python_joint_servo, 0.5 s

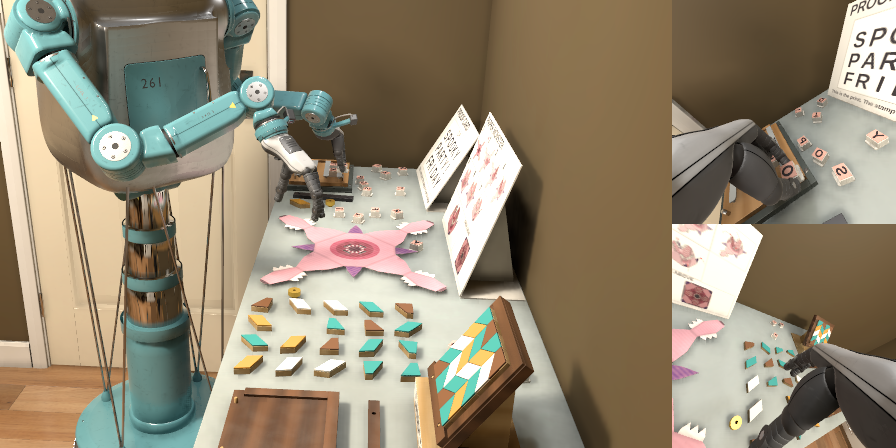R joints 46 -3 -58 91 3 -97 58, 477 52 198, 0 0 -100, 100 0 0, 96, tips 15 -12 123, 21 106 124, 4 106 125. L joints -38 13 35 125 -9 -95 115, 105 552 81, 19 17 -97, 67 -74 0, 9, tips 14 -30 124, 16 -63 125, 7 -45 63. Torso joints 408. Base. Camera 1518 -886 733, -65 66 -38, 70 71 3
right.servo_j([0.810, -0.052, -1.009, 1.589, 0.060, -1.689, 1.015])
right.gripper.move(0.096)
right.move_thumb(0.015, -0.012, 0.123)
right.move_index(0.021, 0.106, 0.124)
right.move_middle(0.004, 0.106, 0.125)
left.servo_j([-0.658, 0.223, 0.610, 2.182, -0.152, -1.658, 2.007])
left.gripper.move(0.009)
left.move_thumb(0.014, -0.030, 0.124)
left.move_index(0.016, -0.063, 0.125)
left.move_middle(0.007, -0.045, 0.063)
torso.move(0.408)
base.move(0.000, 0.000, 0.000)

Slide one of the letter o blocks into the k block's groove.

left.servo_j([-0.657, 0.224, 0.610, 2.181, -0.153, -1.658, 2.007])
left.gripper.move(0.000)
left.move_thumb(0.015, -0.044, 0.120)
left.move_index(0.017, -0.049, 0.121)
base.move(-0.004, 0.004, 0.002)
